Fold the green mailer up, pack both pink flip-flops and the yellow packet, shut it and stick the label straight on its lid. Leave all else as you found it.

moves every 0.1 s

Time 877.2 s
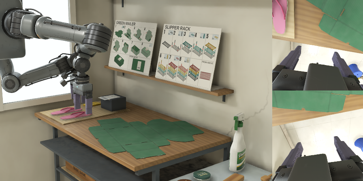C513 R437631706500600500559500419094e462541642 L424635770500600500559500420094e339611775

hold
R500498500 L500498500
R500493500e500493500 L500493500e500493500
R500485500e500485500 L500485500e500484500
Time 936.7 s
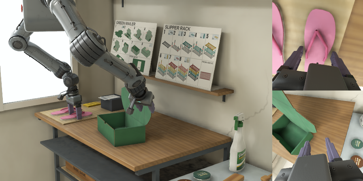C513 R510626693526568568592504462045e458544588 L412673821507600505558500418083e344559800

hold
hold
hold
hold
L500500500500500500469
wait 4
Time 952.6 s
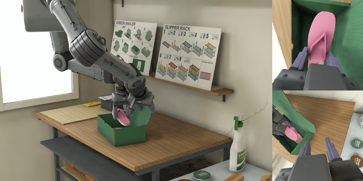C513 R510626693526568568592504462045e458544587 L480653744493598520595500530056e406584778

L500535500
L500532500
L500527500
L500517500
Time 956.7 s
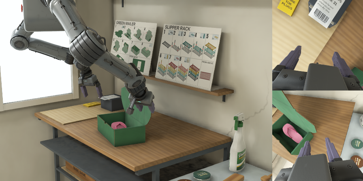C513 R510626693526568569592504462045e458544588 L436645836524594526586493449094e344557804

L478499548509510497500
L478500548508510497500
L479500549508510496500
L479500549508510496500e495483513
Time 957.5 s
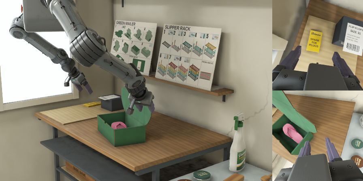C513 R510626693525568569592504462045e458544587 L421648877541583537568499427094e343546818

L517530527
L519528520
L517524515
L511517510
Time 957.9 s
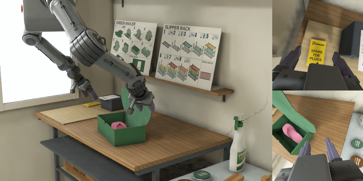C513 R510626693526568568592504462045e458544587 L429660888544582538566500425094e358556822

L505508504
hold
hold
hold
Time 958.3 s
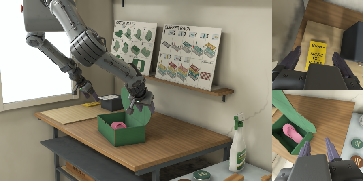C513 R510626693526568568592504462045e458544587 L431664890543582538566500425094e361557822

L499510498500499500485
L499519497
L500518496500499500500
L501511500
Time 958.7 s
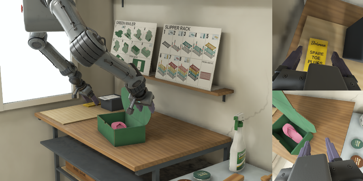C513 R510626693526568568592504462045e458544587 L430670889543582538567500426080e364561821

L500506501
L500502500
hold
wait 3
L499500499500500500476
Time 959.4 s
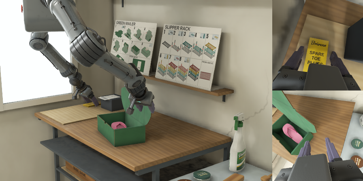C513 R510626693526568569592504462045e458544587 L431671889543582539567500426079e366561820

hold
L500500500
hold
hold
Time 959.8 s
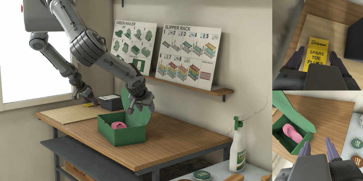C513 R510626693526568569592504462045e458544587 L430671889543582539567500426077e365561820

hold
hold
hold
L500500501500500500496
hold
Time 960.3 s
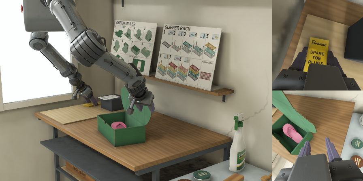C513 R510626693526568568592504462045e458544587 L430671889543582539567500426058e365561820

L500499500
L500497500
L495489497499500501500
L486476491496501503500
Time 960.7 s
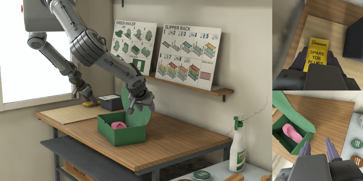C513 R511626693526568568592504462045e458544587 L430669889542582538567500426058e363560821

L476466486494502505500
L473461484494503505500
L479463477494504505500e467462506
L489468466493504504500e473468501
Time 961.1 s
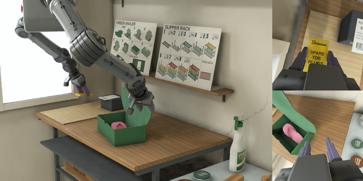C513 R510626693525568569592504462045e458544587 L419651879536589528564498423058e347545823

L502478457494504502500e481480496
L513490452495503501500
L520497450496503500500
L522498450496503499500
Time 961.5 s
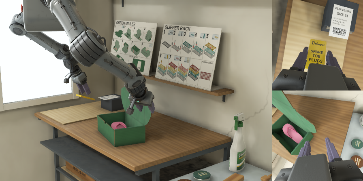C513 R510626693526568569592504462045e458544588 L423647861536591521560494420055e341541820

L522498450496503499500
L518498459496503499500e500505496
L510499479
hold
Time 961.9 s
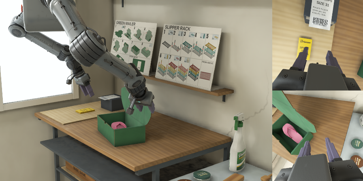C513 R510626693526568568592504462045e458544588 L430646844537591515557490419055e340543818

hold
hold
L494514508502499502526
L488529517504497505500
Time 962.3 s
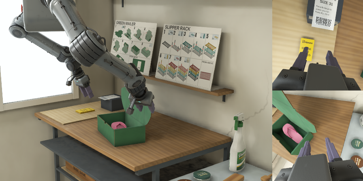C513 R510626693526568568592504462045e458544588 L428650847535592517559493419055e341544817

L486536518504497505500
L488536516504497504500
L491536510503498503500
L496533504
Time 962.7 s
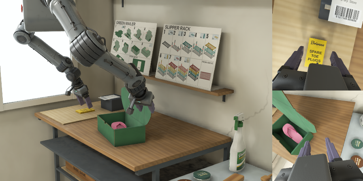C513 R510626693526568568592504462045e458544588 L424665852530593523562500421081e347552816

L499523501
L500514500
hold
L500501500
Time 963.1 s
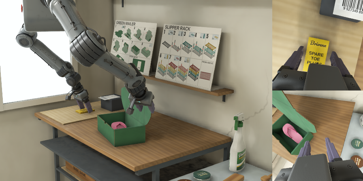C513 R510626693526568568592504462045e458544588 L424672853530593523562500421081e351556814

hold
hold
L500500501500500501474
hold
hold
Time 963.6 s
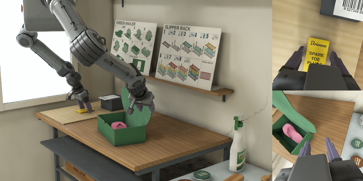C513 R510626693526568568592504462045e458544588 L424672853529593523562500421071e351556815

hold
L499500500
hold
hold
L500501500500500499496
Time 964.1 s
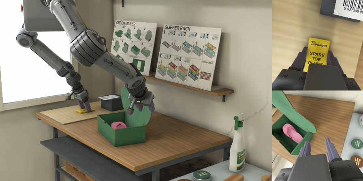C513 R510626693526568569592504462045e458544588 L424672853529593523562500421058e351556814

L500499500
L500497500500500500500
L500488496498500503500
L500474490494501508500e496484515
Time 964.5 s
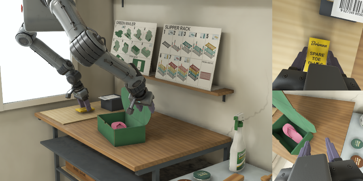C513 R510626693526568568592504462045e458544588 L424668851526594521562500421058e350555815

L501463484492502512500
L503458479491503513500
L508463471491504510500
L515473463491504505500
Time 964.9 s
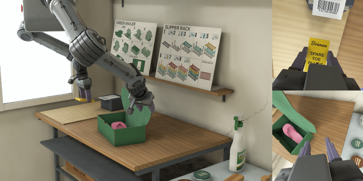C513 R510626693526568569592504462045e458544588 L425653843512599510558501419058e350549822

L521483457492504499500
L525490454493504495500
L526494453494504494500
L528494454494503493500
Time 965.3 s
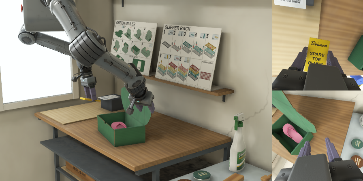C513 R510626693526568568592504462045e458544588 L437647820518598497552488416058e352553820

L528494454495503494500
L527494454496503494500
L527495455498503495500
L526497455499503496500
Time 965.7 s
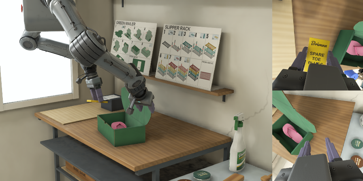C513 R510626693526568568592504462045e458544588 L447645803525596492548480414058e355560814

L526498456501503496500
L526498457503503497500e513517485
L526499457504502498500e516517486
L526499457505502498500e519516489
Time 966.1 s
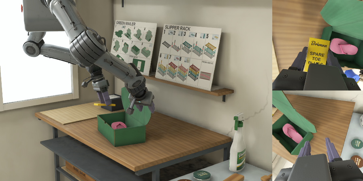C513 R510626693526568568592504462045e458544588 L460644781529595495543482412058e361568807

L526500456506502498500e525514496
L525500457506502498500e534511504
L525500458506502499500e543510510
L525500458506501499500
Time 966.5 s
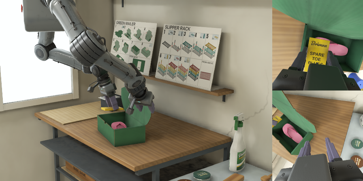C513 R510626693526568568592504462045e458544588 L471644762531595504540490409058e376574807

L525500457506501499500
L524500456506502498500
L523500459505502498500
L521500464505502499500
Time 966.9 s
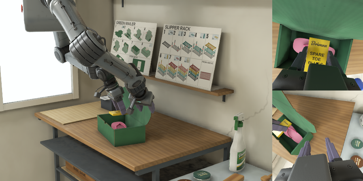C513 R510626693526568568592504462045e458544587 L482644744534593511538497408058e402577806

L516504468503502500500
L512510476502501500500
L506511485
L503505494
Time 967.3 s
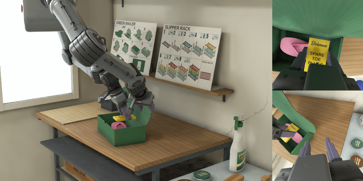C513 R510626693526568568592504462045e458544588 L486648734534593514537500407058e414578798

L500501499
hold
hold
L500514500
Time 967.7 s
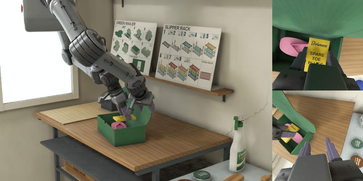C513 R510626693526568568592504462045e458544588 L486648734534593514537500407058e414579797

L500527500
L500530499
L500527500
L500523500
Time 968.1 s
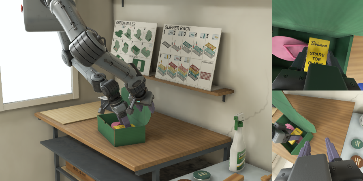C513 R510626693526568568592504462045e458544587 L486661734534593514537500407058e414580794

L499519500
L499511500
L500503500
L500502500500500500505
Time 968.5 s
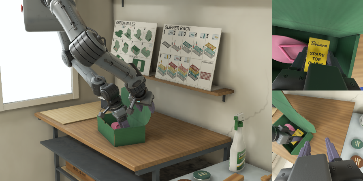C513 R510626693526568568592504462045e458544588 L486665734534593514537500407058e414580792

hold
hold
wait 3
L499500500499500500512
hold
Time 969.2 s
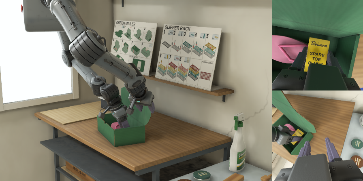C513 R510626693526568569592504462045e458544588 L486665734535593514537500407058e414580792

hold
hold
hold
hold
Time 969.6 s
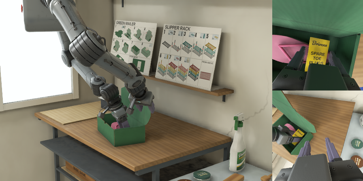C513 R510626693526568568592504462045e458544588 L486665734535593514537500407070e414580792

hold
hold
L499490500500501500500e502497507
L498471499500503500500
L496457501500504499500
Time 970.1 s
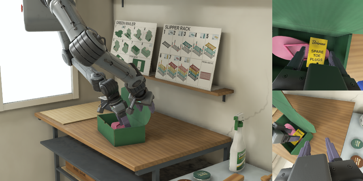C513 R510626693526568569592504462045e458544588 L486656734535593512534499406070e414579795

L492451503499505498500
L486455512499509499500
L480466526498513499500
L474475537498516499500
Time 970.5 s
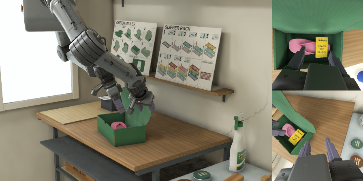C513 R511626693526568568592504462045e458544588 L480640740538592506522497403070e405575808

L472480541498517499500
L473481540497517499500e438482521
L473482541497517499500e447477520
L474483542498517499500e463469529
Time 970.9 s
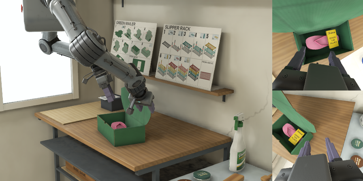C513 R510626693525568568592504462045e458544587 L467630760539591490493492401070e380567820

L477485541498518498500
L483488538497518497500
L490492535496517495500
L497496531496517494500
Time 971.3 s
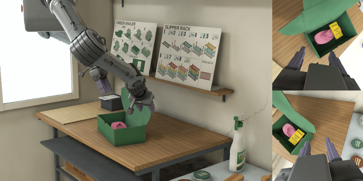C513 R510626693526568569592504462045e458544588 L460626776540588475466489407070e373547838

L502499529496517493500
L506500527496516491500
L508501526496516490500
L510503524496516490500
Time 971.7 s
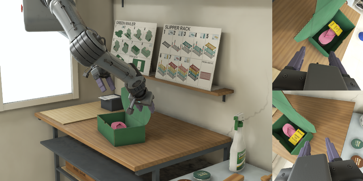C513 R510626693526568569592504462045e458544588 L463626787543582461445489417070e374534845

L512504523496515490500
R501503507 L513505522496515490500
R501510521500501499500 L514506521495515490500
R503515531 L518510515496513492500
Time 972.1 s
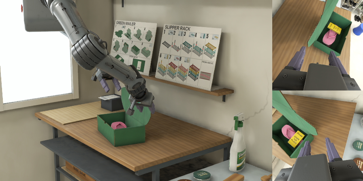C513 R511629699526568568592503461045e459548591 L469628798543571444424495435070e377534846

R505518532 L525517503498508495500
R508517527 L529520491499504497500
R507516523 L526518486499502499500
R505511517 L517513490
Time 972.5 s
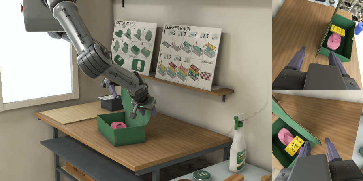C513 R514636711527568568592503461045e462557602 L481636794542568440420497440070e387548840

R502505508 L508506496
R500501501
hold
hold
hold
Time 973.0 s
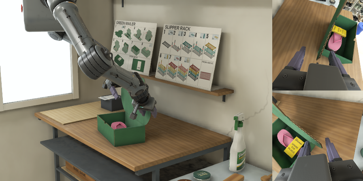C513 R514637712527568568592503461045e463558604 L482637794542568440420497440070e388550839

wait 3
R500499499500500500460 L499500499500500500460
R499499499500499500460 L498500499500499499460
R499500499500499500460 L499500499500499499460
R498500500500498500500 L498500499500498500500
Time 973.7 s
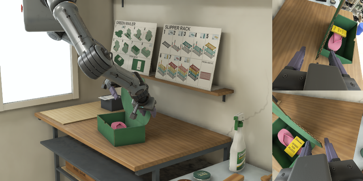C513 R514637712526568569592503462032e463558603 L481637793544568441421497439063e387550839

R494500499500495500460 L495500496500495500500
R490500498500491500500 L491500494500491500460
R489500497499489500500 L490500493500489500460
R489499498500489499500 L491499493500489500470
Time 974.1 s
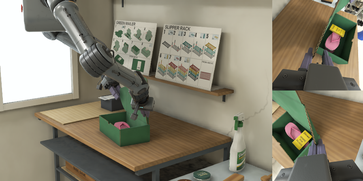C513 R510637711516568571597503475005e464556603 L478637791551568447430497429030e381549838

R489499499500490500500 L491499494500490500500
R489500499500493500500 L491500494500490500500
R491499501500502499500 L494500492500487500500
R490500503500512500500 L496500491501483500500
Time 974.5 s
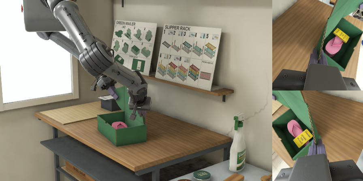C513 R505637710515568571597502478005e464555601 L474637788560568458444497417006e372548836

R490500503500517500500 L495500491501482500500
R491500504500519500500e483508496 L496500491500482499500
R492499505500519499500 L498499491500482499500
R492499505499519499500 L499499490500482500500
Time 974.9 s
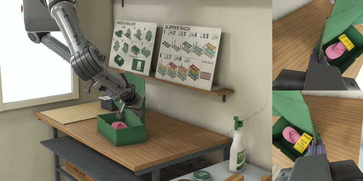C513 R502637712531568566589502455005e456559600 L472637785568569475467498406006e363552828

R492500506499519500500 L499500490500482500500
R493500506500519500500 L499500490501482499500
R493500506500518500500 L500499490501483499500
R493500506500518500500 L501500490500483499500
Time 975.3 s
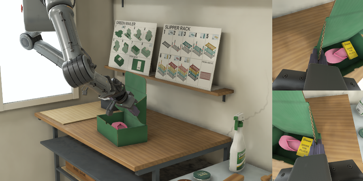C513 R499636714551569551571500429002e448566604 L471637781572569497497499400006e356560815

R494500507500518500500 L502500491500482499500
R494500507500518500500 L502500490501482499500
R495500507500518500500 L503500490501482499500
R495501507501518499500 L503500490501482499500
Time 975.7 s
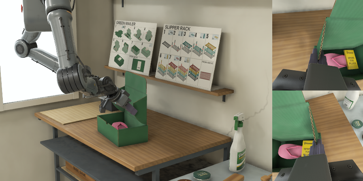C513 R497636717562569538552500415002e440575615 L472637778571569516522500402006e354569795

R493502506502518496500 L501502490502483496500
R491504505504517493500e483515534 L499505490503485492500
R490507502506513489500 L496507492504489488500
R492508500507508486500 L495508493505492486500
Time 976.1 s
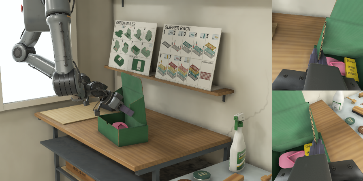C513 R493639719578557525529501404002e433581629 L471639774574557536544499410006e355573777

R492509498507504485500 L493509495506496485500
R492510496506502484500 L493511496507499484500
R493511496506500483500 L493512497507500483500
R494511496506499483500 L493512498507501484500
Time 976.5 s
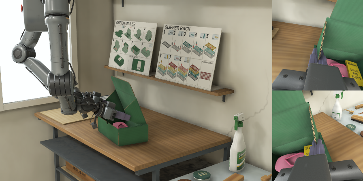C513 R490644718590533529529504404002e427583634 L468643772585533541545496411006e356574772

R496509496504498487500 L495510499507502488500
R498506498502498490500 L496509500506503492500
R498506498501498491500 L497508500505503493500
R498506498501498492500e490501513 L497508500504502493500
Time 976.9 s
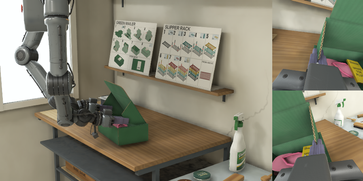C513 R489646717593518533533503406002e424584641 L466646772590518540541498409006e360576769

R498504498500498495500 L498505500502501496500
hold
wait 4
R501500501
R501500501500501500500
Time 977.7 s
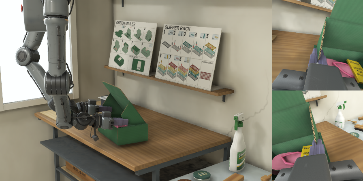C513 R488647716593514535535502406002e422584643 L466647772591513539540498408006e362577767

hold
R501500500
hold
R501500500499500500540
